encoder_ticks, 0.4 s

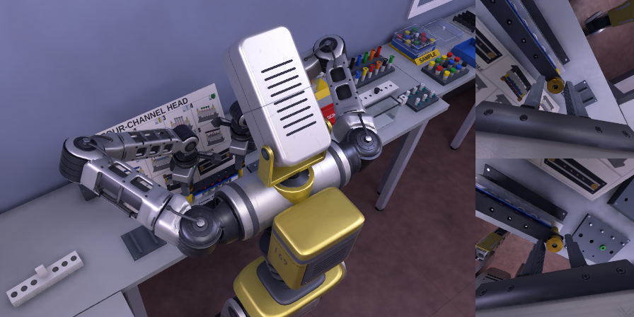R joints 106 27 -120 118 -87 64 -138, 351 -85 156, 0 0 -100, 70 -72 0, 35. L joints 105 32 -119 121 91 -66 130, 346 103 155, 0 0 -100, -70 72 0, 34. Torso joints 468. Base. Camera -383 428 1216, 54 -37 -76, -53 -84 3
3259,2355,686,3392,1059,2777,483,35,3243,2407,698,3420,3083,1298,3526,34,468,0,0,2048

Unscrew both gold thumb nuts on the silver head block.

3281,2346,665,3393,1074,2756,1106,35,3243,2410,702,3423,3083,1294,2901,34,467,0,0,2048
